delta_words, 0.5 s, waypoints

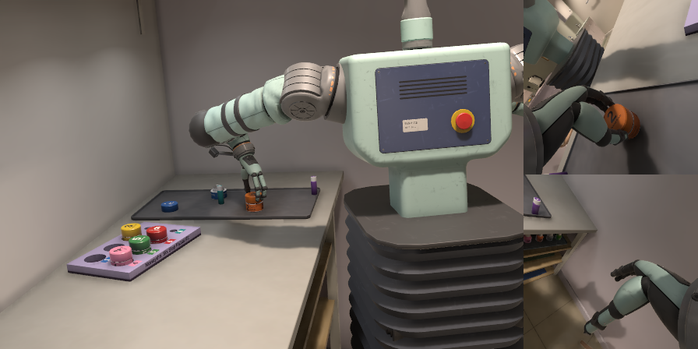R 432 380 1669, 0 100 0, -7 0 100, 81, tips 13 -10 103, 18 89 104, 3 90 105. L -61 496 1685, 0 100 0, -57 0 82, 41, tips 13 -13 104, 20 -67 105, 5 -66 105. Base. Camera 544, -2 25 97, 100 8 0

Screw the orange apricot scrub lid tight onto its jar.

R left 1 away 1 tipaway 0t500500500m500500500 L down 7 cw 61 tipleft 1 close 14t504460485i497523494m500520493 B500500500
